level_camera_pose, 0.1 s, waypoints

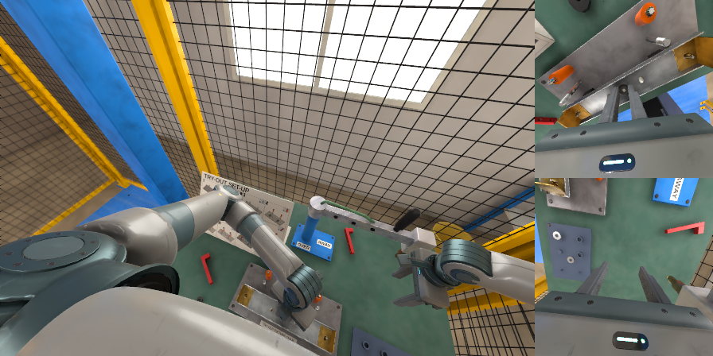R 415 656 128, -1 100 0, 40 0 92, 72. L 49 746 67, -14 98 -14, 70 0 -72, 20. Base. Camera 1668, 0 73 68, 100 0 0
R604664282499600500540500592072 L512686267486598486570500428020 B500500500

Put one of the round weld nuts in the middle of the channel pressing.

L512687267486598487569500428032 B500499500
